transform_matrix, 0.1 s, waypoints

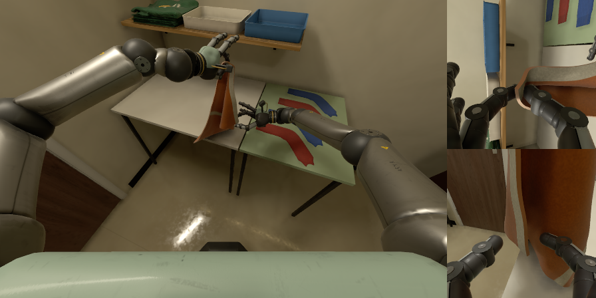R 709 -75 911, 7 98 -21, 100 -7 4, 43, tips 0 -31 144, 23 103 129, 0 29 147, -23 103 129. L 714 -9 1183, 78 -54 -32, -27 16 -95, 0, tips 0 10 146, 23 -78 145, 0 -6 148, -23 -78 145. Base. Head 0 53. Camera 131 0 1440, 60 0 -80, 0 -100 0
right matrix: -0.029 0.997 0.074 0.709 0.211 -0.066 0.975 -0.075 0.977 0.044 -0.208 0.911; gripper: 0.043; thumb: 0.000 -0.031 0.144; index: 0.023 0.103 0.129; middle: 0.000 0.029 0.147; ring: -0.023 0.103 0.129
left matrix: -0.566 -0.274 0.778 0.714 -0.824 0.159 -0.543 -0.009 0.025 -0.948 -0.316 1.183; gripper: 0.000; thumb: 0.000 0.010 0.146; index: 0.023 -0.078 0.145; middle: 0.000 -0.006 0.148; ring: -0.023 -0.078 0.145
base: 0.000 0.000 0.000
head: 0.000 0.918

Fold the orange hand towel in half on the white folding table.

right matrix: -0.029 0.997 0.073 0.710 0.211 -0.066 0.975 -0.072 0.977 0.044 -0.208 0.909; gripper: 0.034; thumb: 0.000 -0.028 0.144; middle: 0.000 0.025 0.147
left matrix: -0.566 -0.273 0.778 0.714 -0.824 0.161 -0.543 -0.009 0.024 -0.948 -0.316 1.183; thumb: 0.000 -0.024 0.122; middle: 0.000 0.041 0.106
base: 0.000 -0.001 0.000
head: -0.003 0.918
